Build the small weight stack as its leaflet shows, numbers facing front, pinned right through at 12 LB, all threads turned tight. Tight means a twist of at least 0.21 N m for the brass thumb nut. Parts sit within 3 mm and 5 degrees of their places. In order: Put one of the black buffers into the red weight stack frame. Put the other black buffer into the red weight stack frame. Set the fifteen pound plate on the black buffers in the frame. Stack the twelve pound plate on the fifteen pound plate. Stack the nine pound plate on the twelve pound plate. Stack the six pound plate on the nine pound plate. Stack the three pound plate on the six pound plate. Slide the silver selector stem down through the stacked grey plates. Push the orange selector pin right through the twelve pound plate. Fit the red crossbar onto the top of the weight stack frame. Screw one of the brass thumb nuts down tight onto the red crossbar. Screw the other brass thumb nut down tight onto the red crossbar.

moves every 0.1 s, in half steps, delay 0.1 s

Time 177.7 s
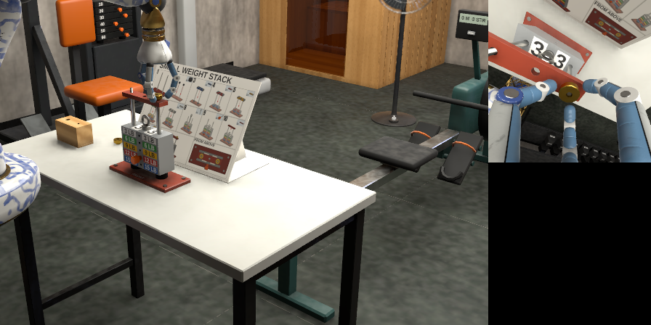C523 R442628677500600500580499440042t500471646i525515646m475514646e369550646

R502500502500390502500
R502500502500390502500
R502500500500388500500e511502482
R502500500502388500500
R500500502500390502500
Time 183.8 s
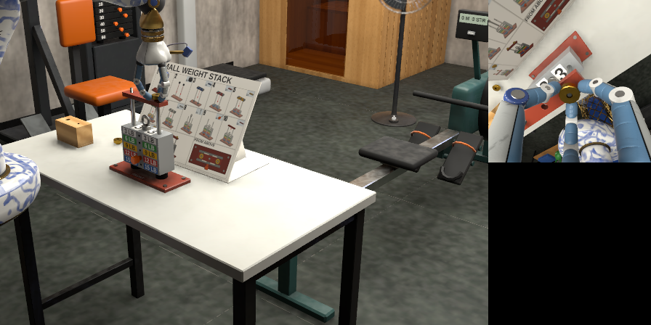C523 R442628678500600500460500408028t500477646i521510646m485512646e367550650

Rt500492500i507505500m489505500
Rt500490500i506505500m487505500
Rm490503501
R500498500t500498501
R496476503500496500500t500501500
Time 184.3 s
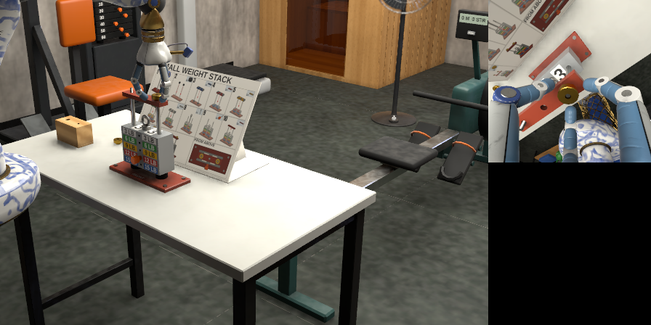C523 R442628678500600500459500409048t500467646i527515646m474517646e367550650

R491450508500490500500m499499500
R473446528500466500500
R451458550500436502500i500501500
R436474561498420502500
R433486564500416500500
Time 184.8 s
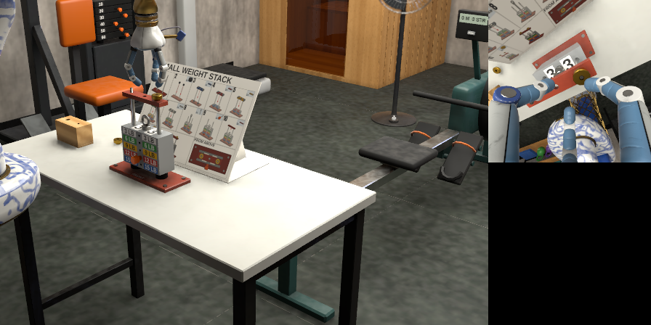C523 R434618686500600500493500400048t500468646i528516646m472516646e361547649

R433490566500416500500
R434490568500416502500
R436490567500416502500
R433492566500414502500
R433494566500414502500
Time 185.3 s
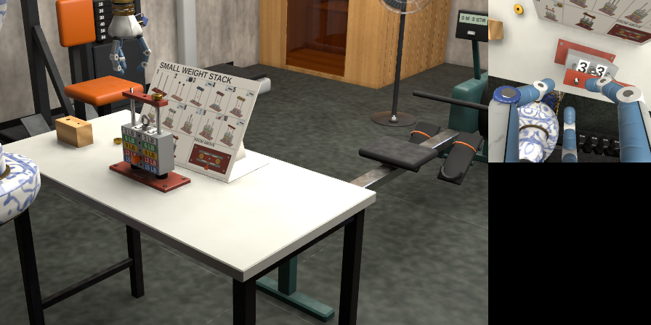C523 R418615702501600500560500420048t500468646i528516646m472516646e355546650

R435498565500416502500
R443508566500416502500e505504513
R449520565500416502500e512508518
R458540565500416502500e517514525
R464558566502414502500
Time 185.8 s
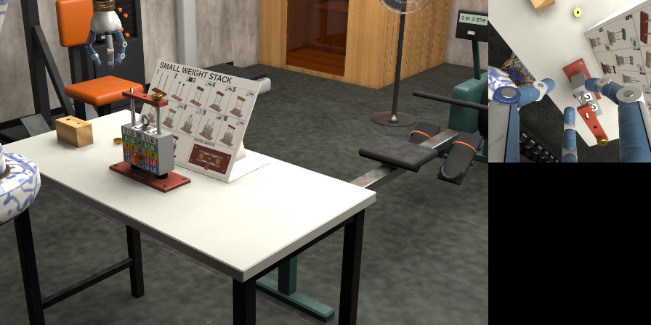C523 R402617720500600499599500489048t500468646i528516646m472516646e355546654

R478578563502416502500
R487596561502420500500
R497608558502426500500
R502614551500432500500
R507614548502436500500
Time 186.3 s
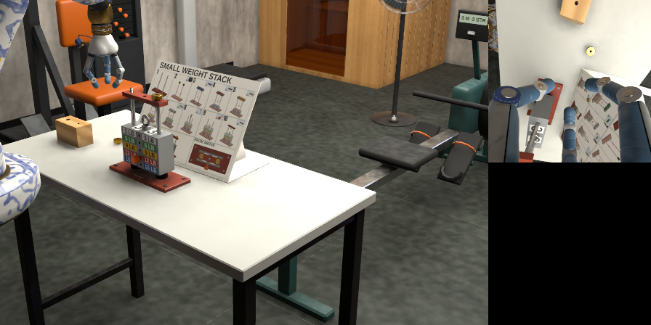C523 R396642739500600499575501566048t500468646i528516646m472516646e367557669

R509614547502438500500
R509614545502438500500
R509610545502440500500
R507590537502452500500
R505566526502466500500
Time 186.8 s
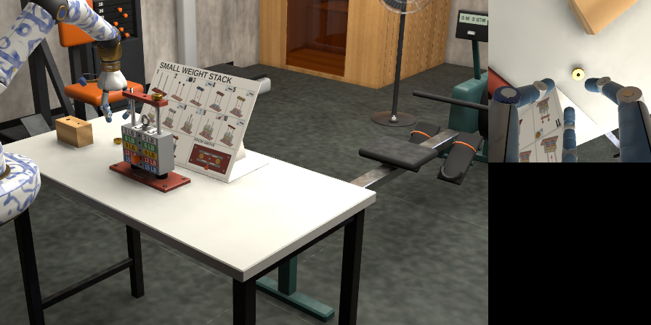C523 R398672751500600499527501596048t500468646i528516646m472516646e377575683

R503536514502480500500
R503512504
hold
hold
hold
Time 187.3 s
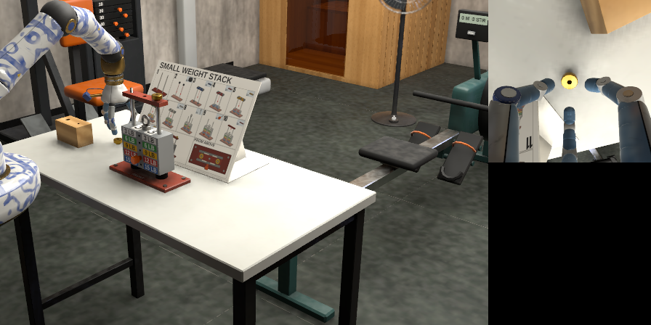C523 R399679754500600500515500599048t500468646i528516646m472516646e379578685

R500500500
R500508500500496500500
R500530500500484500500
R502546500500478500500e517524505
R502546500502486500500e515524505
R500536498e509518506
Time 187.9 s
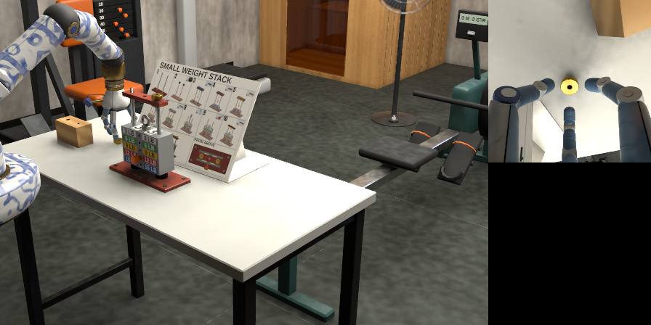C523 R399686754500600500504500600048t500468646i528516646m472516646e381583686

R498518498
hold
hold
Rt500504500i497498500m503499500
hold
Rt500504500i497498500m504498500
